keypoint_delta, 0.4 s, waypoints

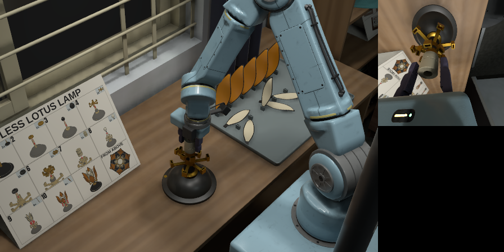R 38 968 978, 0 100 0, 77 0 -64, 45. Base. Camera 1139, 1 67 74, 100 -2 0

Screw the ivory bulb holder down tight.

R504501517487499449515499553
